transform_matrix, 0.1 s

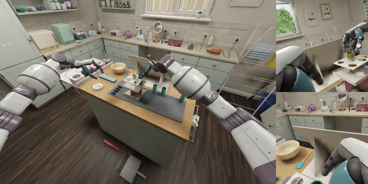R 816 -35 212, 16 60 -78, 97 -26 0, 32, tips 21 21 153, 22 94 155, 9 54 93. L 802 311 213, -4 -56 -83, -60 68 -43, 27, tips 21 -25 153, 23 -91 155, 8 -54 93. Base. Head 0 43. Camera 132 1 649, 73 0 -68, 0 -100 0
right matrix: 0.198 0.967 0.161 0.816 0.758 -0.255 0.600 -0.035 0.621 0.004 -0.784 0.212; gripper: 0.032; thumb: 0.021 0.021 0.153; index: 0.022 0.094 0.155; middle: 0.009 0.054 0.093
left matrix: -0.799 -0.600 -0.042 0.802 -0.479 0.677 -0.559 0.311 0.364 -0.426 -0.828 0.213; gripper: 0.027; thumb: 0.021 -0.025 0.153; index: 0.023 -0.091 0.155; middle: 0.008 -0.054 0.093
base: 0.000 0.000 0.000
head: 0.003 0.750

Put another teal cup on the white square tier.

right matrix: 0.312 0.916 0.252 0.812 0.718 -0.401 0.568 -0.075 0.622 0.004 -0.783 0.197; middle: 0.008 0.054 0.092
left matrix: -0.798 -0.601 -0.043 0.802 -0.480 0.677 -0.559 0.310 0.364 -0.426 -0.828 0.213; index: 0.022 -0.091 0.155; middle: 0.008 -0.054 0.092
